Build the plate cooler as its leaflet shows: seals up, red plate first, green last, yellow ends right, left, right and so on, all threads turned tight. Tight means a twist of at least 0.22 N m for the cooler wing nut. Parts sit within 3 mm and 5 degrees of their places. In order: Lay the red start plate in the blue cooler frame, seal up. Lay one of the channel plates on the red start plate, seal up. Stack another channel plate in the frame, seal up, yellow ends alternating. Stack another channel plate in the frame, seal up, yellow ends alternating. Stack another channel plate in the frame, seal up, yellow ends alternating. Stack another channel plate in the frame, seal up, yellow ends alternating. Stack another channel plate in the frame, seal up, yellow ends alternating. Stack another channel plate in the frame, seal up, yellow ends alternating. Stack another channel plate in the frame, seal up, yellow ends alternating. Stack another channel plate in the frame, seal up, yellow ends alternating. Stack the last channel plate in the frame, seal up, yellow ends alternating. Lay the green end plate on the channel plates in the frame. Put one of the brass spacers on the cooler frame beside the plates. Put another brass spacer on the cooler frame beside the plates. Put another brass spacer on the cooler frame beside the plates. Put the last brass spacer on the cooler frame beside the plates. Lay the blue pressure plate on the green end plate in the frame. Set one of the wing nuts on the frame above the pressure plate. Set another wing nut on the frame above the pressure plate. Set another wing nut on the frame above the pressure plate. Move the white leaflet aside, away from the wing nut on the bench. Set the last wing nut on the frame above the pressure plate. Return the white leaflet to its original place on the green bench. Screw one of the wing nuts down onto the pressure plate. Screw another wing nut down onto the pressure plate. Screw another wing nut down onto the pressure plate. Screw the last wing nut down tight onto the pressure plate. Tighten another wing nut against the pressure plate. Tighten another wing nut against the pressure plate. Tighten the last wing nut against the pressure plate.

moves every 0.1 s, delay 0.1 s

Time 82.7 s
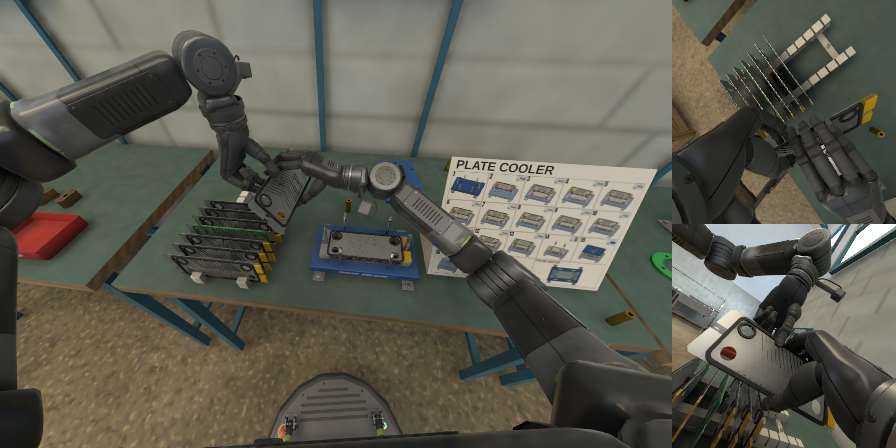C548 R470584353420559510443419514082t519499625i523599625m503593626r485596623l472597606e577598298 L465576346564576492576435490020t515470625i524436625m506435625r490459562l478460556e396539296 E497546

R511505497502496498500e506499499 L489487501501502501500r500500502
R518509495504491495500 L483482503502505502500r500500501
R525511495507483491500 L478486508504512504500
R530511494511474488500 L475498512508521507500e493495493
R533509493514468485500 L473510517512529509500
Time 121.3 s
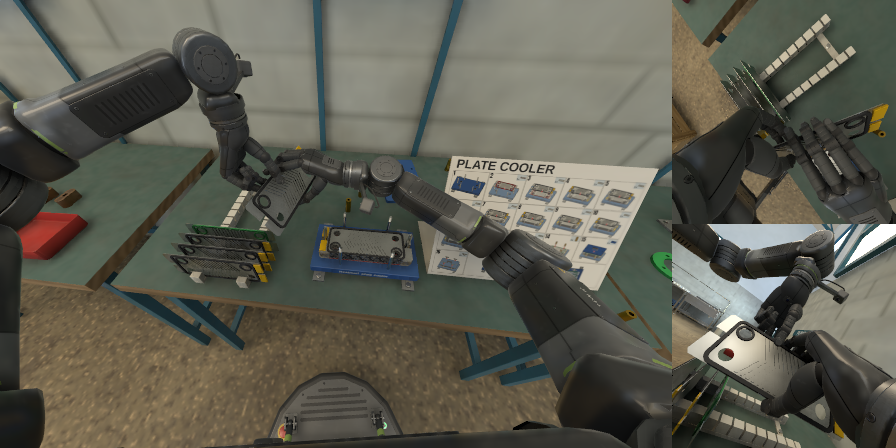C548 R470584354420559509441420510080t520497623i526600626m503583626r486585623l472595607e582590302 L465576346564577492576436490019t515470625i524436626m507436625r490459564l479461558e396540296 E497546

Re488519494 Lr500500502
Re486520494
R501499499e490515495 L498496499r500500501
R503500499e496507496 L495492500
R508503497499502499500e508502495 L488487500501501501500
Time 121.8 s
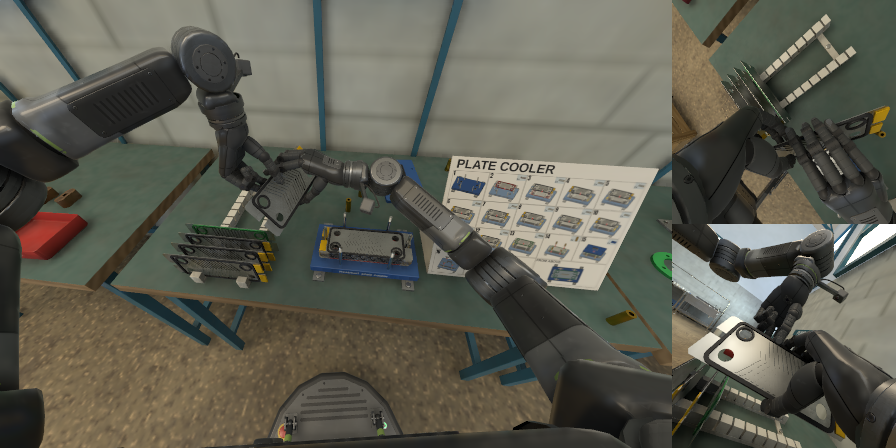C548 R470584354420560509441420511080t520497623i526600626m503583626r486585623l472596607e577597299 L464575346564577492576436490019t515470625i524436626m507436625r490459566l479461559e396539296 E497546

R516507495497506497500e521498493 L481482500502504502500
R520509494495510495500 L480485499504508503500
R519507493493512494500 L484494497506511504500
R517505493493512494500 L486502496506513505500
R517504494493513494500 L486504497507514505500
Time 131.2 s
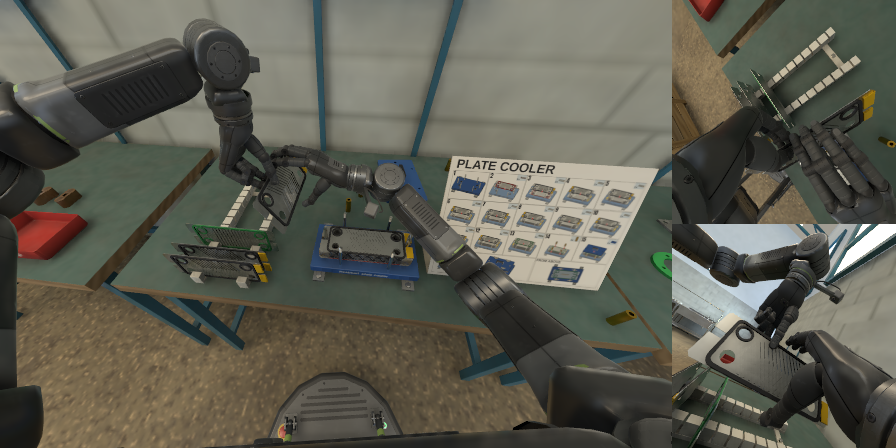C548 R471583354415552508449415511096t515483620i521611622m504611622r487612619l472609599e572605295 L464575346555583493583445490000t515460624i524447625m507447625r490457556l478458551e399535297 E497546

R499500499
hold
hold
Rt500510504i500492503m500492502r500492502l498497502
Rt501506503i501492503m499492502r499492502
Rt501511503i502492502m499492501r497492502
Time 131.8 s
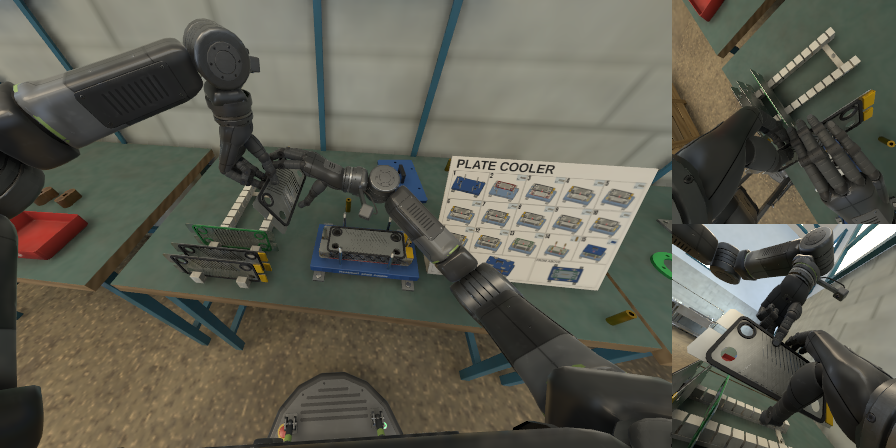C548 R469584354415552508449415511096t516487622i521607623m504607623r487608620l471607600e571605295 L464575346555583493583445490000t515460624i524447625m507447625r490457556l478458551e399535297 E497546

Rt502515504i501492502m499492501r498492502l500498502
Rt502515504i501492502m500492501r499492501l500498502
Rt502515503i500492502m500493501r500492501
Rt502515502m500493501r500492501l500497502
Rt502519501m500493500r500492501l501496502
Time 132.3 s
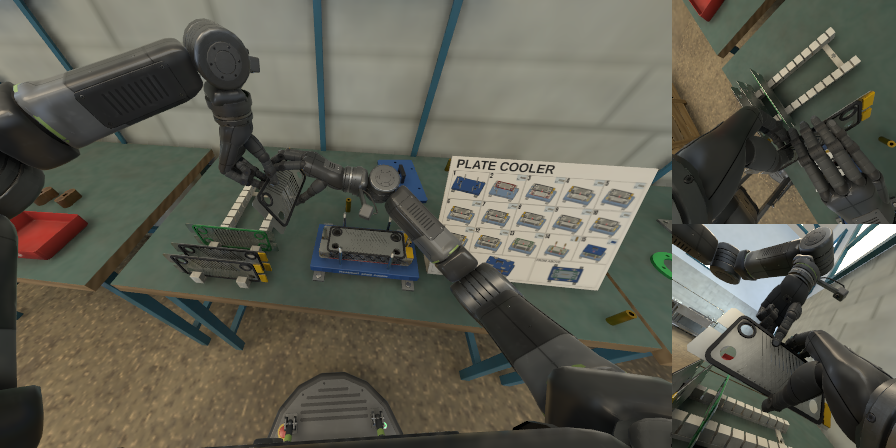C548 R469584354415552508449415511086t518498626i523600625m503596625r485598622l470604602e571605295 L464575346555583493583445490000t515460624i524447625m507447624r490457556l478458551e399535297 E497546

Rt501518502i500492502m500492500l501496502
Rt499517502m500492500r501492501l501497502
Rl501498501 Lt503479491i497511496m499507497
Rt498518502m500493500r501494500l501498501
L501499499t502484494i498508497m499505498
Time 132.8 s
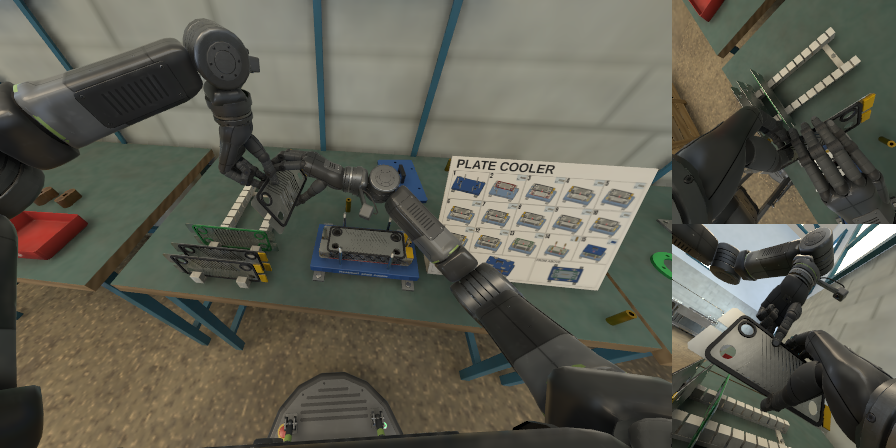C548 R469584354415552508449415511084t520497626i523600626m503593625r485595622l472598605e571605295 L464575346555583493583445490000t515460624i524446626m507447625r490457556l478458551e399535297 E497546

Lt501495498i499503499m500502499
Lt500501500i500500499m501500500
Lt500501500i500499500m500499500
Lt500502500i500498500m500498500
Lt500502500i500498500m500498500
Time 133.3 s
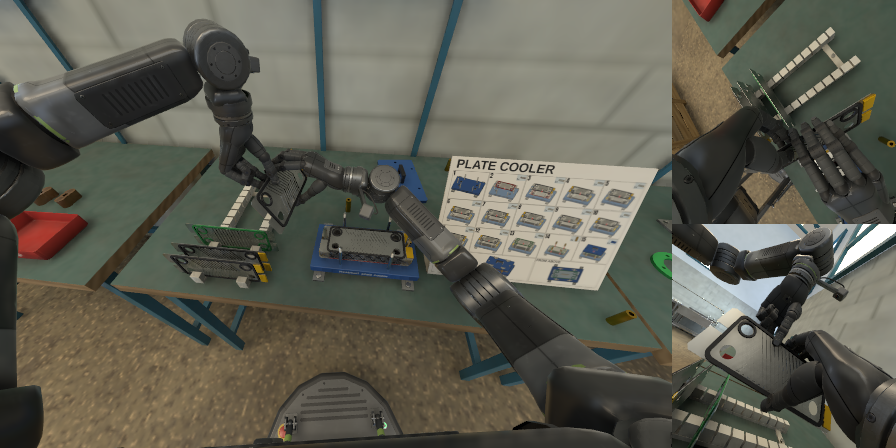C548 R469584354415552508449415511084t519497626i523599626m503593625r485595622l472597606e571605295 L464575346555583493583445490003t515462624i525444626m507445625r490457556l478458551e399535297 E497546

Lt500505500i500493500m500494500r500501502l500501501
Lt500507500i500490500m500491500r500503503
Li499493500m499492500r500502506l501502505
Li499497500m499496500r500501504l501501504
Li499501500m499500500r500500503l501501506
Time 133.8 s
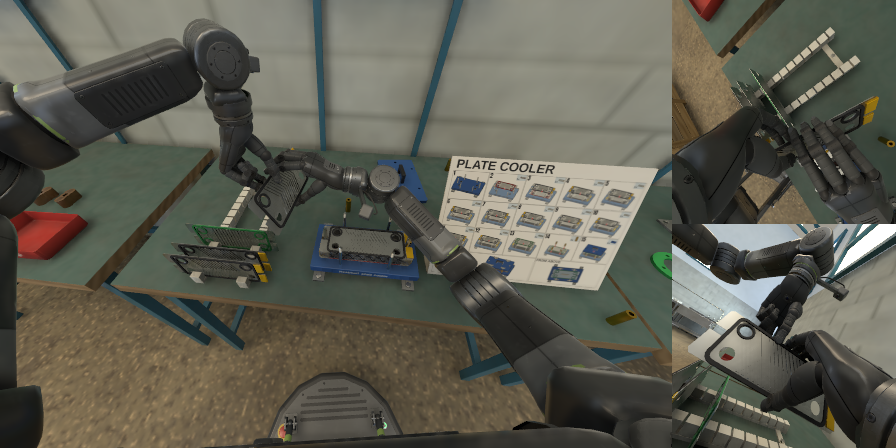C548 R469584354415552508449415511084t519497626i523599626m503593625r485595622l472597606e571605295 L464575346555583493582444490019t515469624i524435626m507435625r490460560l478460554e399535297 E497546

Lm500501500r500500502
L500498499r500500502l500501504
R502500499 L498495499r500500502l500500502
R504502498501499500500 L495490499r500500502l500500501
R510505497502497499500 L488484499501502500500r500500502e495487493
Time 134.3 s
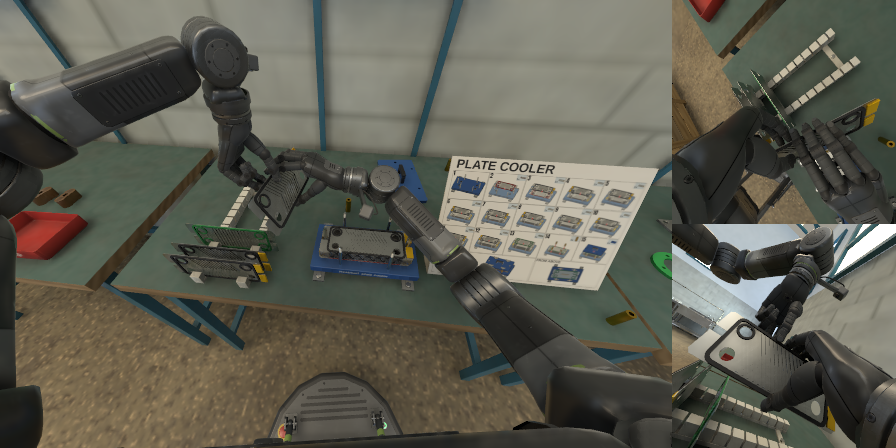C548 R469585354415552508449415510084t519497626i523599626m503592625r485595622l472597606e571605295 L463574346555583493583444490019t515470624i524436626m506436625r490460564l479461559e399534297 E497546

R516508496504493496500 L482481498502506501500e491482488
R522509495508485492500 L476489494505515504500r500500501
R526510494511478488500 L472503491508525507500
R528508494513473485500 L469514489511532509500
R529507493515471483500e495460527 L468520486512536510500
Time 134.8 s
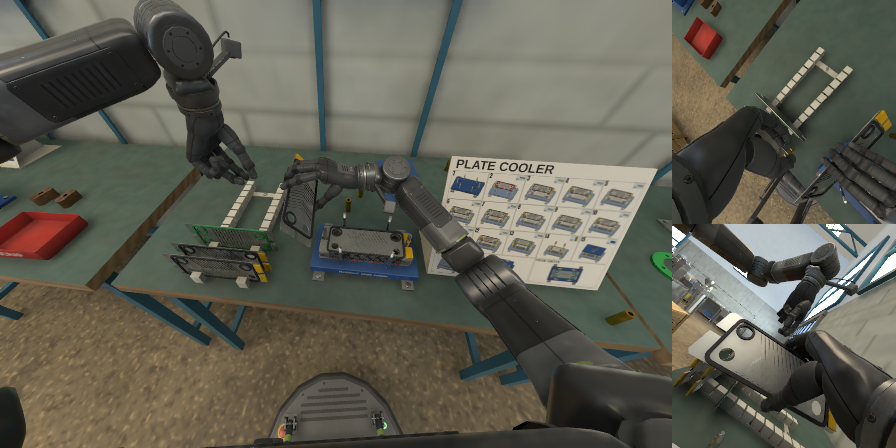C548 R480591351422563495438423485084t519497626i523600626m503592625r486594622l472597606e572601298 L451571344547588487579452462019t515470624i524436626m506436625r490460566l479461559e392531291 E497546

R529506492515470483500e492458525 L469522484513538510500
R530506491515470483500 L470522483513538510500
R530506491515469483500 L469522483513538510500
R529506491515469483500 L469522483513538510500
R529507491516469482500e488466513 L469523483513538510500
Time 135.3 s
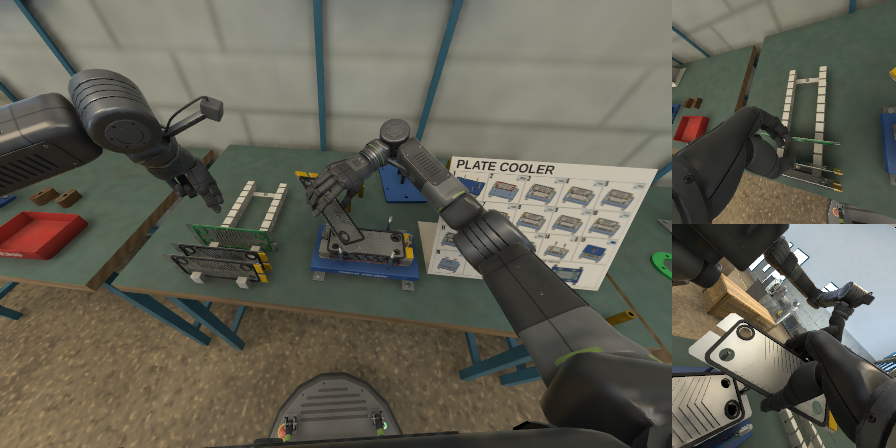C548 R497596347452586481443453433084t519497626i523600626m503592625r486594622l472597606e568582309 L433584336519597486539480410019t515470624i523436626m506436625r490460566l479461559e374540273 E497546

R529507490516470482500e497464510 L471524484512536510500
R530507490515471483500e502465507 L477525486510529508500
R529508490515471484500e505467505 L484526490507520506500
R525509491512476486500e506472503 L492522494504511503500
R520510493509482489500e505477502 L498517498
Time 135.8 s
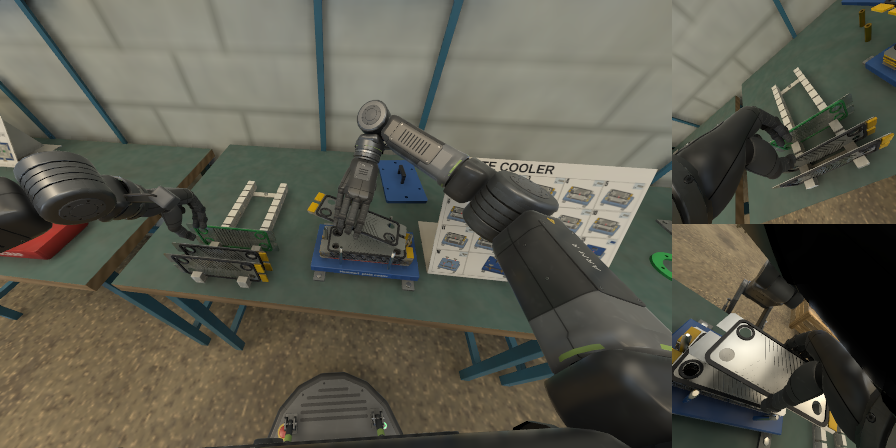C548 R513601342489599492480490403084t519497626i523600626m503592625r486594622l472597606e568565314 L419598331500600499489499401019t515470624i523436626m506436625r490460566l479461559e363550250 E497546

R512508496505489494500e502485501 L501507500
R505505498502495497500e500493500 L501502499
R502501499e499497500
hold
hold
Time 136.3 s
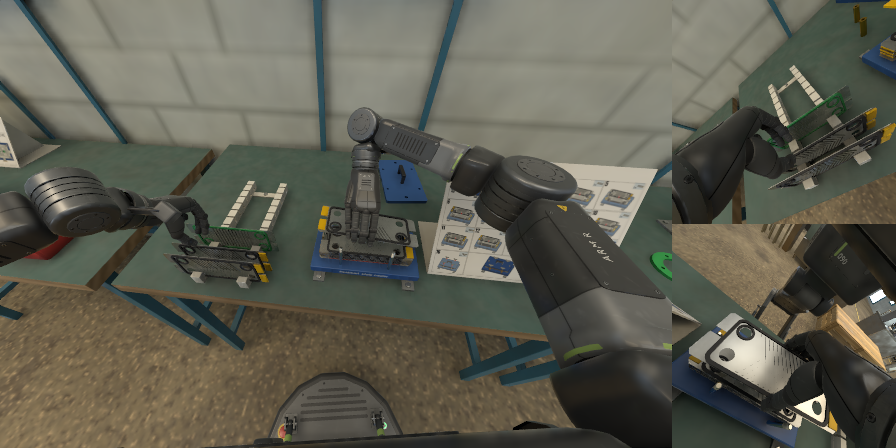C548 R517605341499600497493497400084t519497626i523600626m503592625r486594622l472597606e570558315 L419601330500600500488500401019t515470624i523436626m506436625r490460566l479461559e362552248 E497546

hold
R501499499
hold
hold
L502498500
hold
L501498499
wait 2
R500502499500500496500e494495501 L501505499t500499500i500502500
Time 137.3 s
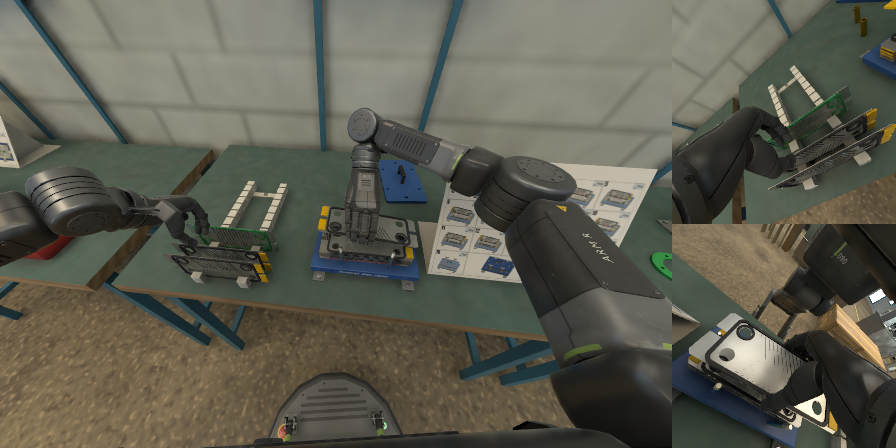C548 R517605341499600497493497400084t519497626i523600626m503592625r486594622l472597606e569558315 L419601331500600500488500401019t515470624i523436626m506436625r490460566l479461559e362552248 E497546

R500506499500500492500e489490502 L501513499t500494499i500504499m500503499r500500499
R500510499501501492500e488490503 L501519499t500498500i500502499m500502500r500500501
R500512499501501494500e492494501 L501521499t500496499i500503499r499500500
R501514499500500497500e493500501 L501519499t501490497i499506499m500504499r500499498l500500498
R501516499 L501516498t499500500i500499500m499500500r500499500l501500500
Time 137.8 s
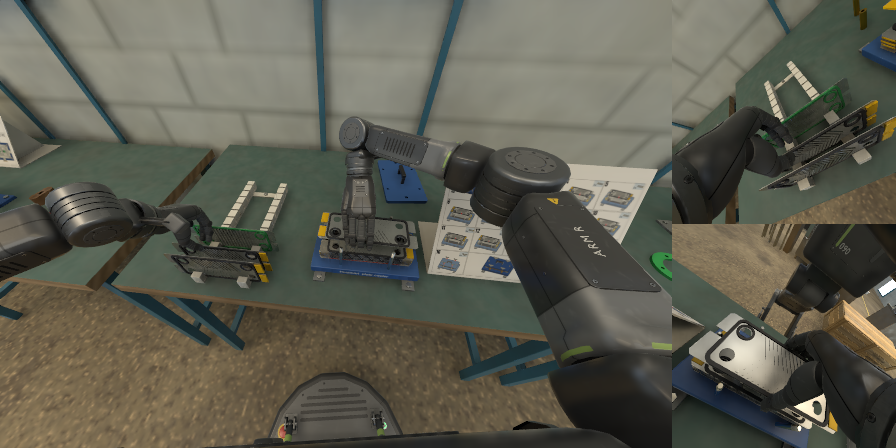C548 R517610341510599497492498400084t519497626i523600626m503592625r486594622l472597606e565555315 L419610330500600499488499401012t515466624i523440625m506438625r490460566l479461559e362554249 E497546

R501514499 L501511499t500495499i500501500m500503499r500500499l500500499
R502511499 L502508499t499506502i501496501m500499501r500500502l500500501
R501506499 L501503499
Lr500500501
Rl500499500
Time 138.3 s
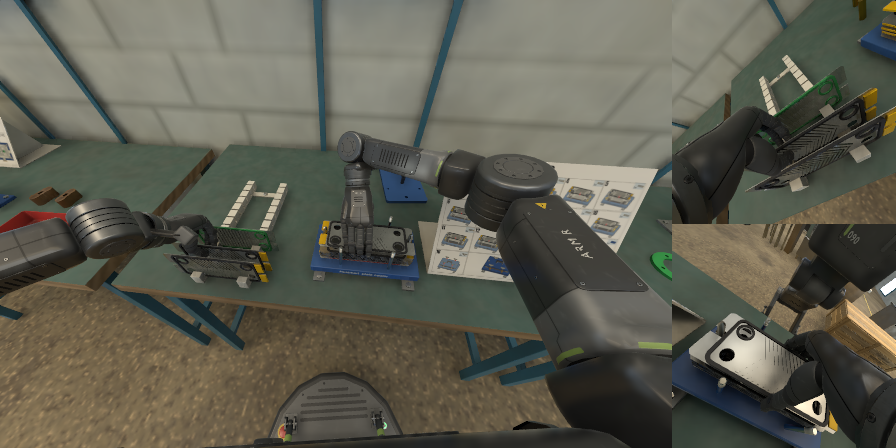C548 R517617341510599497492498400084t519497626i523600626m503592625r486594622l472597606e564558315 L419615330501600500488500401012t515466624i524439625m506439625r490459566l479461559e362554249 E497546

R501499499m500496500r500494500
hold
Rl500503499
Rt499512502i500495501m500497500r500496500l500502499 Lt500497500i500503500m500502500
Rt500504501i500498501m500499500r500499500l500501500 Lt500495500i500505500m500505500
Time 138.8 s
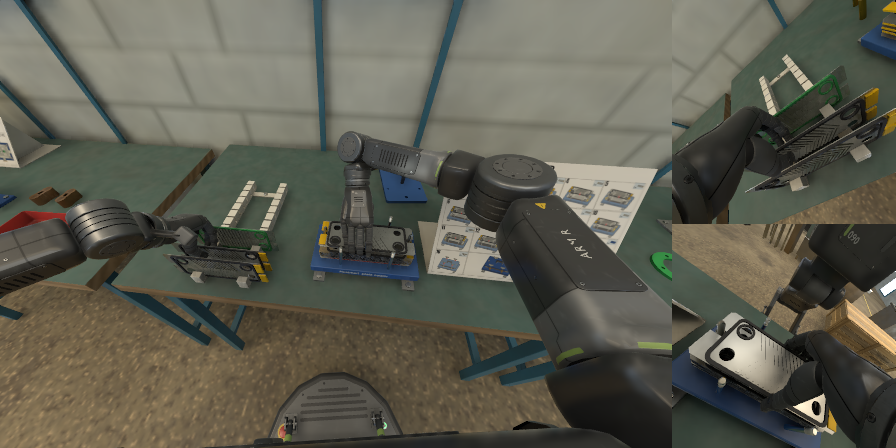C548 R517617341510599497492498400084t519497626i523600626m503592625r485594622l472596607e564558315 L419615330501600500488500401013t515467624i524439625m506439625r490460566l478461559e362555249 E497546

Rt500499500i500501500m500501500r500501500 Li500505500
Ri500501500m500502500r500502500 Lt500496500i500505500m500505500
Rt500501500i500502500m500502500r500502500 Lt500496500i500505500m500505500
Rt500498500i500502500m500503500r500503500l500502499 Lt500498500i500506500m500505500
Rt499494498i500505498m500507500r500504500l500506497 Lt501496499i499502499m500502499
